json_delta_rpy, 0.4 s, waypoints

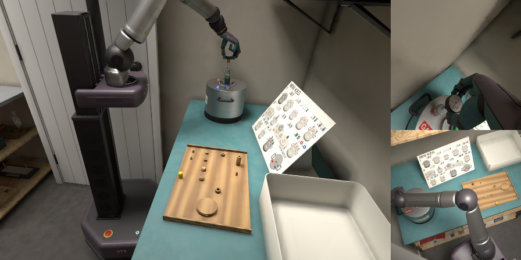R 586 276 1099, 0 0 -100, 100 5 0, 33, tips 15 22 124, 24 70 125, 5 70 125, -10 43 56, -22 42 51. Base. Camera 290 -996 1394, 9 85 -51, 100 -8 4

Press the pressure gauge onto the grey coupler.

{"arm": {"position": {"x": 0.0, "y": -1.8, "z": -0.5}, "grip": 0.19, "thumb": {"thumb_x": 0.0, "thumb_y": 16.0, "thumb_z": -4.0}, "index": {"index_x": -1.1, "index_y": -8.4, "index_z": -2.0}, "middle": {"middle_x": 0.8, "middle_y": -7.1, "middle_z": -2.3}, "ring": {"ring_x": -0.1, "ring_y": -0.1, "ring_z": 0.0}, "little": {"little_x": 0.3, "little_y": 0.0, "little_z": 0.0}}, "base": {"forward": 0.1, "left": 0.0, "turn_left": 0.0}}
